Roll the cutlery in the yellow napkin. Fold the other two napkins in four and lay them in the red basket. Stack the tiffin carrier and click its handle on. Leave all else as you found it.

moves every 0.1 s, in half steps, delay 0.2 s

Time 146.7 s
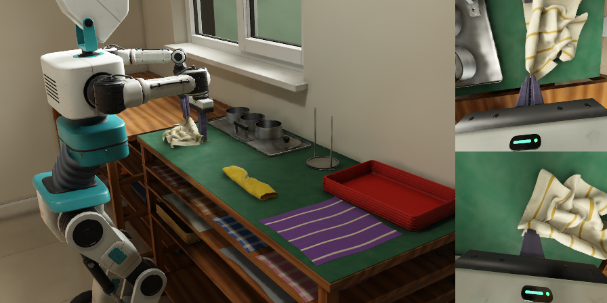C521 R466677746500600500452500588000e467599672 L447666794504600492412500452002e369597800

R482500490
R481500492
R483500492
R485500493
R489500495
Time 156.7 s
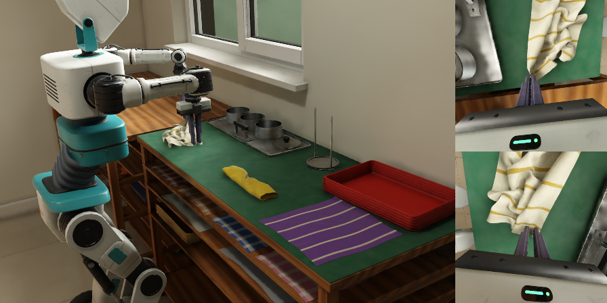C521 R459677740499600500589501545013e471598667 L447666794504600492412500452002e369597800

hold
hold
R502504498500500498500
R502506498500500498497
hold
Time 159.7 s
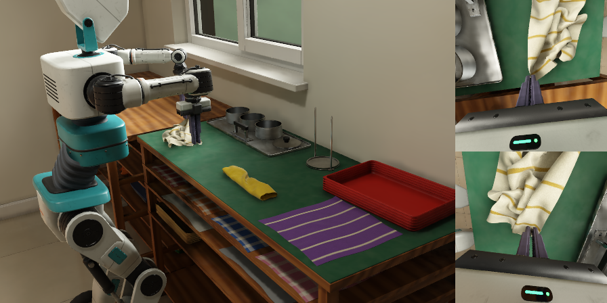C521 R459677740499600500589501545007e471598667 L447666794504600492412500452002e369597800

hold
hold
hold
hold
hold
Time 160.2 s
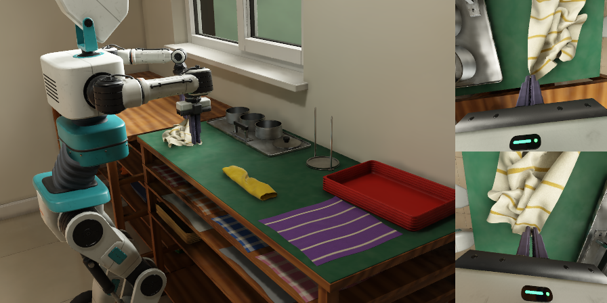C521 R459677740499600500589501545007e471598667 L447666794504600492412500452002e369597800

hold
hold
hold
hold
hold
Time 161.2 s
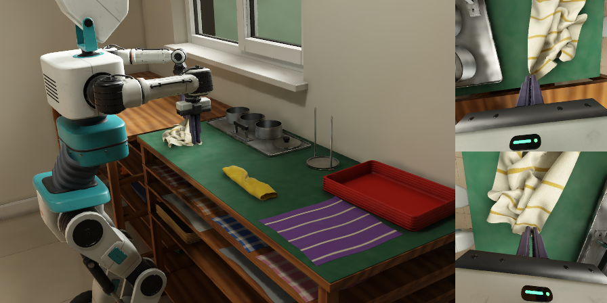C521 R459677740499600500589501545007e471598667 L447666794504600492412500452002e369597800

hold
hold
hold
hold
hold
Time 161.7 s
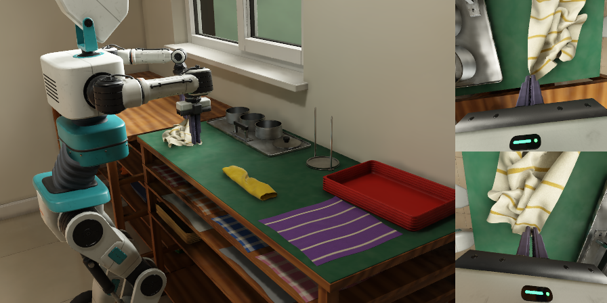C521 R459677740499600500589501545007e471598667 L447666794504600492412500452002e369597800

hold
hold
hold
hold
hold
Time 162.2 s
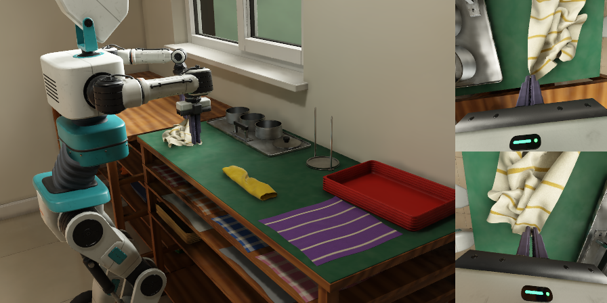C521 R459677740499600500589501545007e471598667 L447666794504600492412500452002e369597800

hold
hold
hold
hold
hold
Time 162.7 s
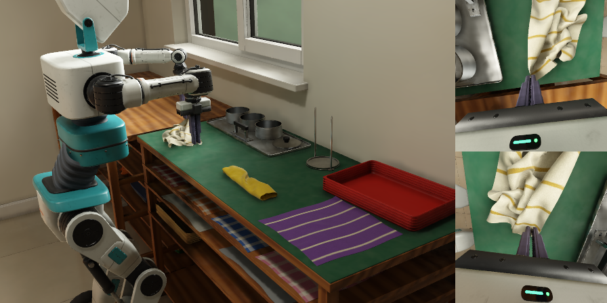C521 R459677740499600500589501545007e471598667 L447666794504600492412500452002e369597800

hold
hold
hold
hold
hold
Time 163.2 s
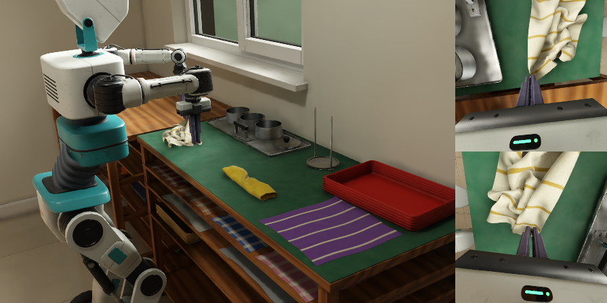C521 R459677740499600500589501545007e471598667 L447666794504600492412500452002e369597800

hold
hold
R502500500
R504496501
R503492503
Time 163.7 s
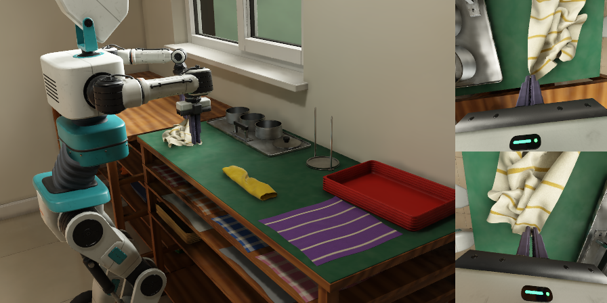C521 R459677740499600500589501545007e471598667 L447666794504600492412500452002e369597800

R503486503500500498495
R503480503
R503478503
R507478504
R510480502500498500500
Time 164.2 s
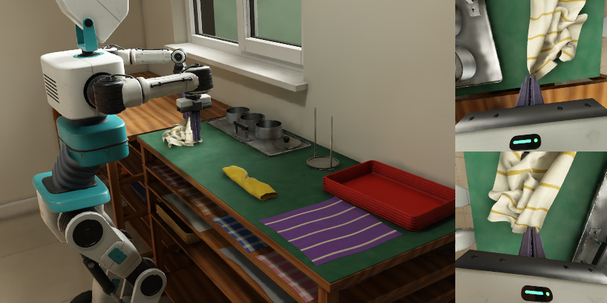C521 R460673740500600500589500545001e471596667 L447667794504600492412500452002e369597800

R512482503
R514482503500498500500
R512484503
R510488502500498500500
R508492502
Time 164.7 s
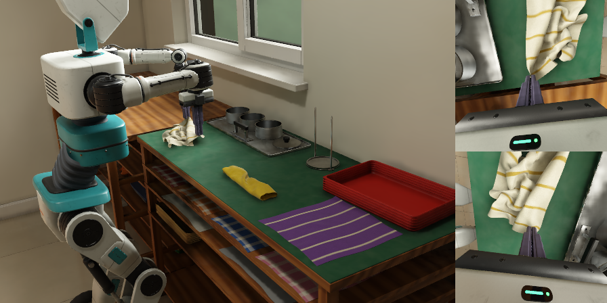C521 R463668741500600500588499547001e471593667 L447667794504600492412500452002e369597800

R505494503
hold
hold
hold
hold
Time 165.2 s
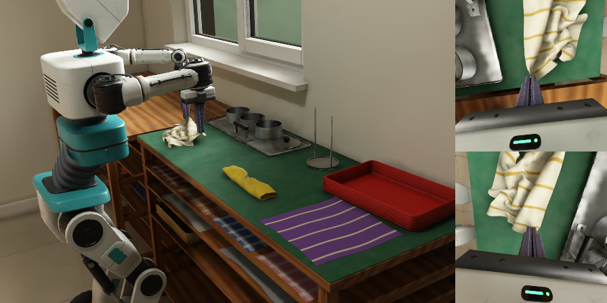C521 R464666742500600500588500547001e471592667 L447667794504600492412500452002e369597800

R502492498498498500500 L493492496502500502500
R504482499 L485482493503500503500
R504472499 L479470491505500503500
R507464497 L474460488505500503500
R507456495 L476456486507500504500
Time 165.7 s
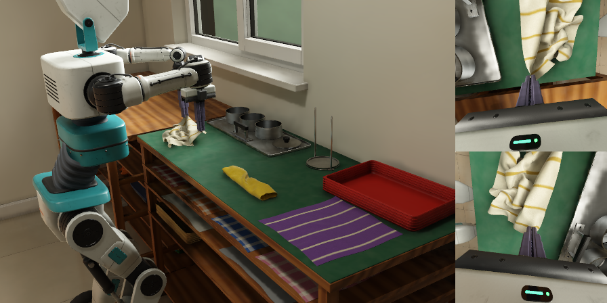C521 R465664742500600500588500548001e470591667 L445664793503600494412500452002e368596800

R505454495 L480454487507500506500
R506452493 L486452491505500505500
R506452491 L494450492
R504448491 L498448491
R502448490 L500446490
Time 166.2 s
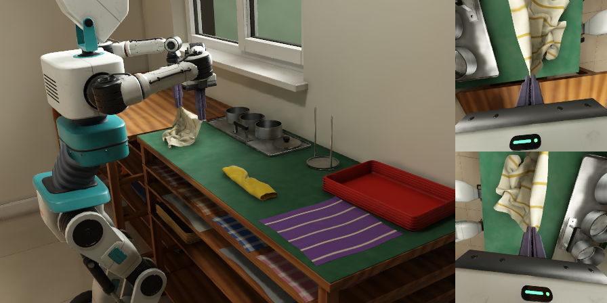C521 R467651740501600500588500548001e471585666 L439651790500600500412500452002e365591801

R501446488 L503446488e507472495
R501446488 L505446487
R503446486 L505446487
R505448485 L507448487
R507448485 L510448484
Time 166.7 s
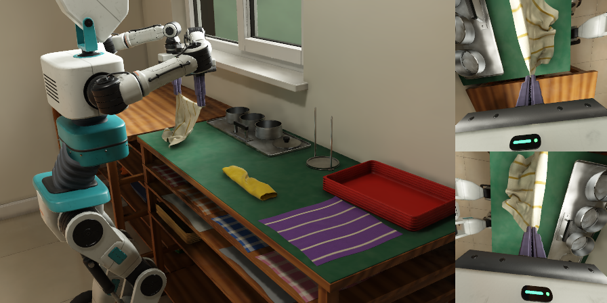C521 R467636737501600500588500548001e471578663 L440636787500600500412500452002e367585800

R512448482500500498500 L510450482502500498500
R515448479 L515448479503500497500e513458487
R519448478500500498500 L519448478503500497500e512454484
R522452474501500496500 L522450474503500497500e520464482
R523458472503500497500 L523458472501502496500e520466482
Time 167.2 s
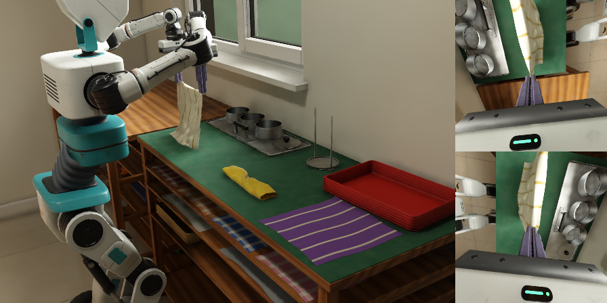C521 R470622732502600500588498548001e472571659 L443621782501600501412502452002e371577797

R525468471503500497500 L525468471501502496500e517464481
R527476471501500496500 L527476471503500497500e521472480
R529484470 L531484470503500497500e525482481
R534488467501500496500 L534488469501500494500
R539490464e508482457 L538490466
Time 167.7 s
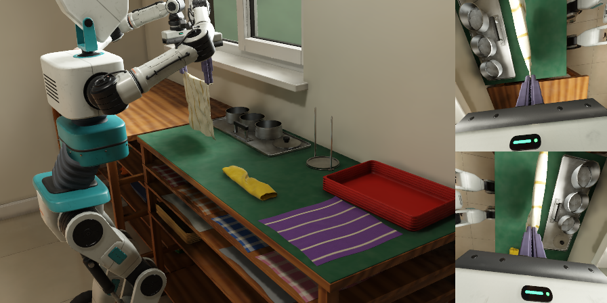C521 R477612724505600502587494548001e474566651 L450612774504600503412505452002e377568792

R539492464501500496500e505482458 L539492464501500496500
R536494467e507492461 L537494465503500497500
R533496471500500498500 L533496471503500497500
R525498479500500498500 L525498479501500496500
R516500485500500498500 L518500486
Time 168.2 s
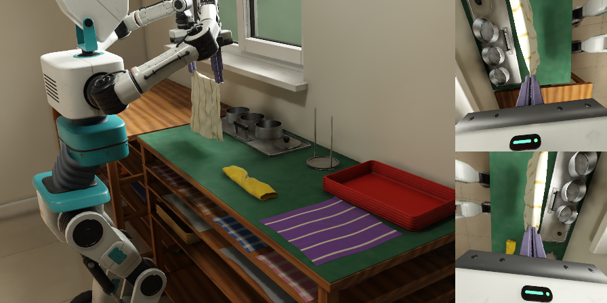C521 R487610715508600504587491548001e476563641 L460610765507600505412509452002e386565785

R508500494 L508500492
L503500497
hold
R500500500
hold
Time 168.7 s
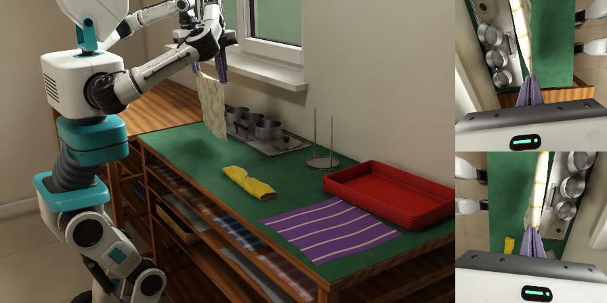C521 R490610712509600504587490548001e477563637 L463610762509599505413510452002e390564783

hold
hold
L498498502
hold
hold
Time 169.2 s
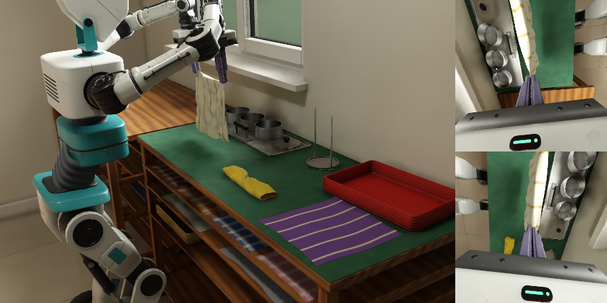C521 R490610712509600504587490548001e477563637 L463610762509600505413510452002e390564783

hold
hold
hold
hold
hold
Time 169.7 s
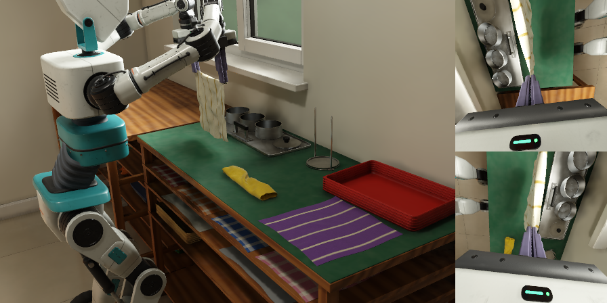C521 R490610712509600504587490548001e477563637 L463609762509600505413510452002e389564783

hold
hold
hold
hold
hold
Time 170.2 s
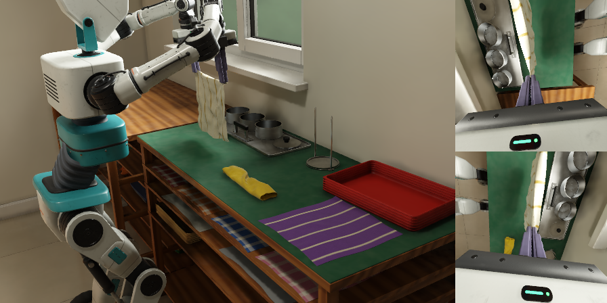C521 R490610712509600504587490548001e477563637 L463609762509600505413510452002e389564783

hold
hold
hold
hold
hold
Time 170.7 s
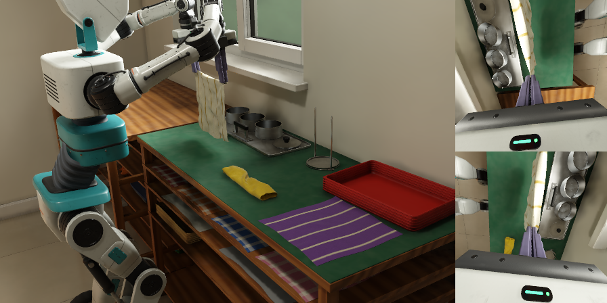C521 R490610712509600504587490548001e477563637 L463609762509600505413510452002e389564783

hold
hold
hold
hold
hold
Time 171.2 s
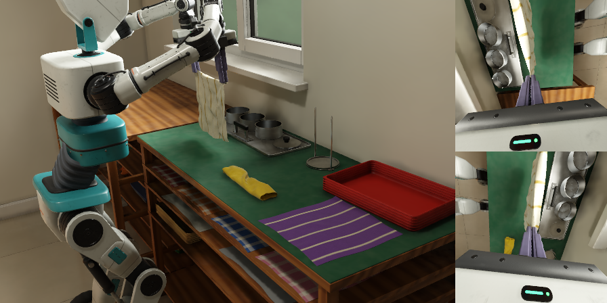C521 R490610712509600504587490548001e477563637 L463609762509600505413510452002e389564783

R502506500 L502508500
R502514500502500500500 L504516501
R502522502 L504524501
R502526502502500498500 L502528500
R498530500 L498530500
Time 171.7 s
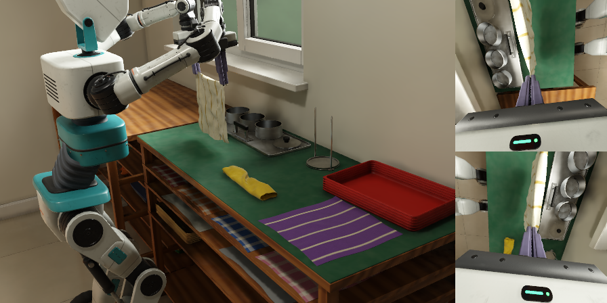C521 R491612712509599505587490548001e478564637 L464612762509600505413510452002e390565783

R495530497 L495530497
R488528491 L487530493
R480528489 L482528490
R478526489 L478526489
R478526487 L478526489e486500509
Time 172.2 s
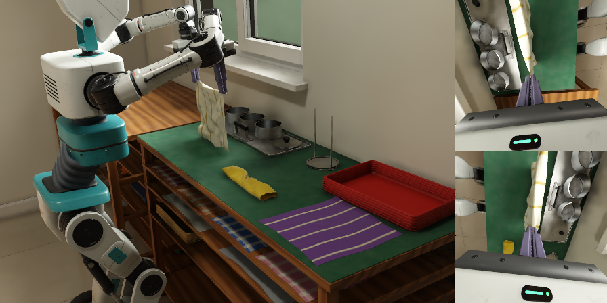C521 R489620711510599506587489548001e480567634 L462620761509599505413510452002e388569786

R480524487 L478526489500500500500e486502509
R478524489 L478522487
R478524489500500502500 L478524487
R478524487 L478524489
R478524487 L478524489
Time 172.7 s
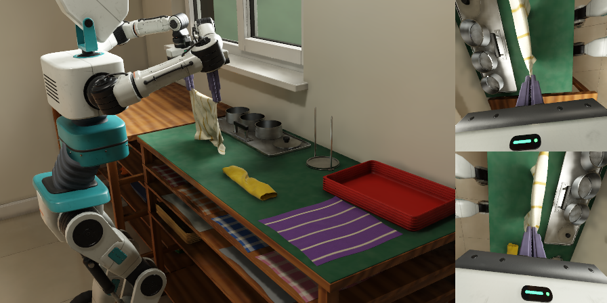C521 R483627708510599506587489548001e481570630 L456627758509599505413511452002e384571789

R478524489 L478522487
R478524489 L476524488
R476524486500500502500 L476524488500500502500
R476524486 L478524487499500504500
R478524489500500502500 L478524487
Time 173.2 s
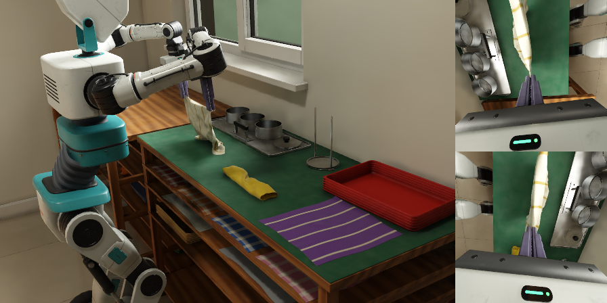C521 R477634705509599505587489548001e482573627 L449634754509599505413510452002e381574792

R478524489497500503500 L478524489498500502500
R476522486e501502496 L476524488498500502500
R476524486 L476524488
R478524487500500502500 L478524487499500504500
R478524489499500506500 L478524487
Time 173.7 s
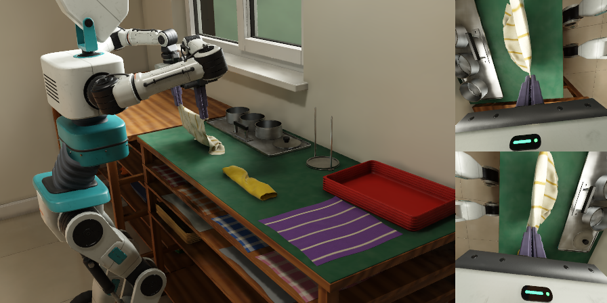C521 R470640701507600504587491548001e483575625 L443640751507600504413508452002e379577794

R478524489497500505500 L476524486497500505500
R476524486497500505500 L476524488497500505500e495504503
R476524488497500505500 L476524488497502505500
R480522489497500505500 L480520487497500505500
R482516490 L482518490
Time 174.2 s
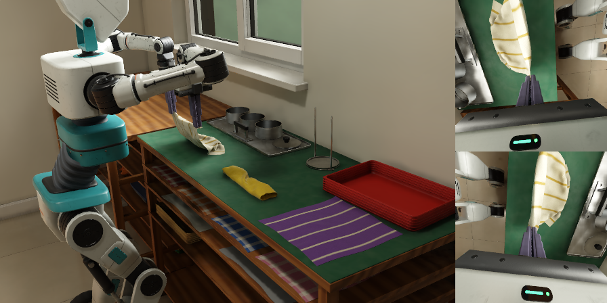C521 R464647698503600502588496548001e484578624 L437647748503600502412504452002e378579795

R487512493499500504500 L487512493499500504500
R491508496 L493508496
L496504499
R500502500 L498502500
hold
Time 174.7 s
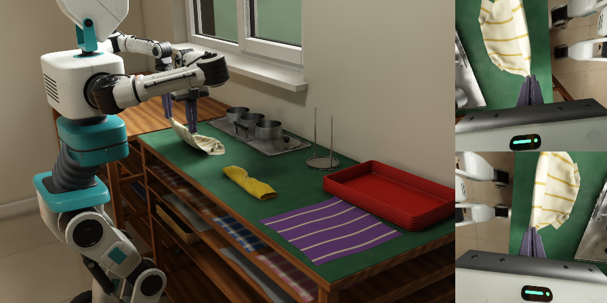C521 R460651696500600501588499548001e484580624 L433651745500600501412500452002e378581795

hold
R502490500 L502490500
R504480501 L505480503
R509470504500500498500 L509470506500500498500
R511464505 L511464507501500496500
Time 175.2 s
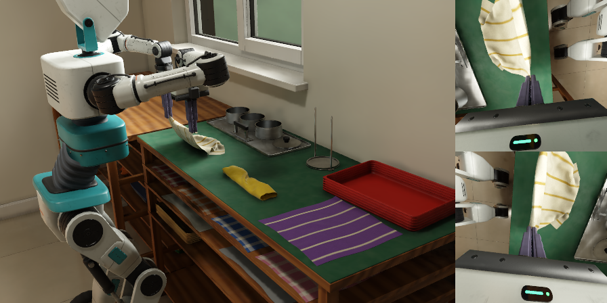C521 R460649696500600501588499548001e484580624 L433649745500600501412500452002e378581795

R513458505498500498500 L512458509501500496500
R517458508500500498500 L516456510
R519460508500500498500 L518458510500500498500
R521460509501500496500 L520460511503500497500
R520460513501500496500 L520462513503500497500e502476492
